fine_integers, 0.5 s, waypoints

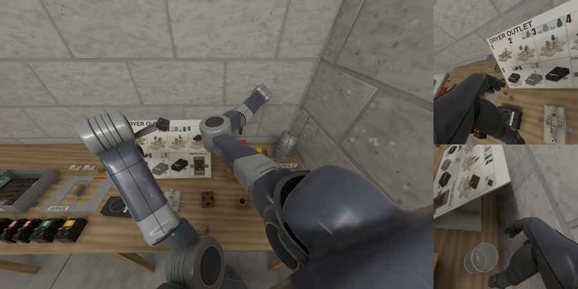R 556 -484 189, -1 0 -100, 91 42 -1, 85, tips 15 -3 125, 24 97 126, 6 97 125, -10 41 66, -21 39 60. L 493 -34 281, 0 0 -100, -100 0 0, 96, tips 15 12 123, 21 -106 124, 4 -106 125, -13 -107 122, -28 -104 102. Base. Camera 102 -52 644, 60 -44 -67, -59 -81 0
55569,-48400,18950,-16914,-26405,103,8509,1489,-304,12458,2408,9721,12555,635,9689,12537,-964,4061,6641,-2146,3881,5971,49328,-3355,28070,22215,-22206,-46,9600,1506,1200,12308,2109,-10567,12423,401,-10620,12530,-1253,-10689,12155,-2814,-10438,10222,0,0,0

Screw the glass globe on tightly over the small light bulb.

56251,-48048,14387,-8169,-30300,-6,8884,1498,-477,12457,2408,9841,12555,634,9841,12537,-964,4061,6651,-2104,3895,5916,49309,-3353,28068,22219,-22210,-43,9600,1506,1200,12308,2109,-10567,12423,401,-10621,12530,-1253,-10689,12154,-2814,-10438,10222,8,27,-1
